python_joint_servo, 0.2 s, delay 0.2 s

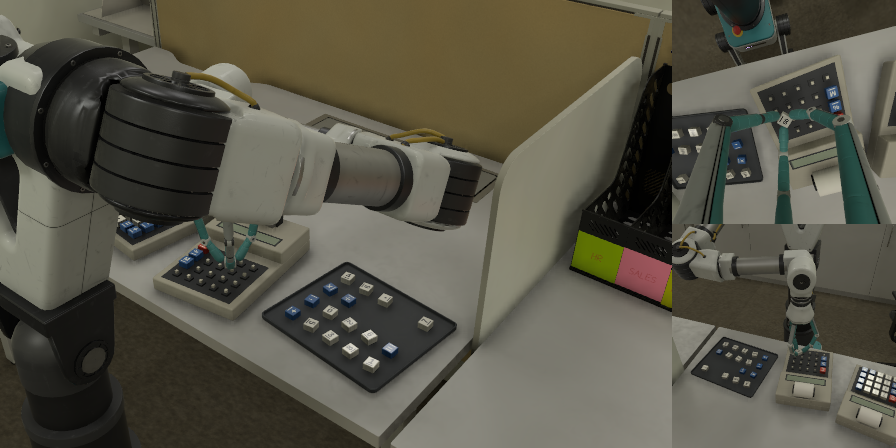R joints 66 16 -92 121 65 -94 58, 376 90 77, -1 1 -100, 69 73 0, 19, tips 0 -14 199, 15 7 199, -14 8 199. Torso joints 378. Camera -344 -670 821, 67 50 -55, 61 -79 1
arm.servo_j([1.157, 0.280, -1.609, 2.105, 1.133, -1.643, 1.004])
arm.gripper.move(0.019)
arm.move_thumb(0.000, -0.014, 0.199)
arm.move_index(0.015, 0.007, 0.199)
arm.move_middle(-0.014, 0.008, 0.199)
torso.move(0.378)

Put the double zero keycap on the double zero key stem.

arm.servo_j([1.046, 0.081, -1.584, 2.007, 1.051, -1.733, 1.700])
arm.gripper.move(0.004)
arm.move_thumb(0.000, -0.014, 0.198)
arm.move_index(0.011, 0.006, 0.198)
arm.move_middle(-0.011, 0.007, 0.199)
